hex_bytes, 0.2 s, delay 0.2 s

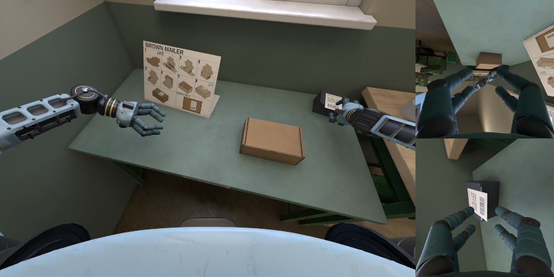R 593 497 469, 34 57 74, -24 82 -52, 35, tips 18 -25 131, 19 26 131, -19 25 131, -19 -25 131. L -177 427 341, 87 50 -1, 1 0 100, 40, tips 18 28 131, 19 -28 131, -19 -28 131, -19 28 131. Base. Head 0 57. Camera 610, 0 84 54, 100 0 0

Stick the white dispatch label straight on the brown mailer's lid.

8007F98BF800800800B03800800800800800800800800800800800800800800800800800800A50800800800800800800800800800800800800800800800800800
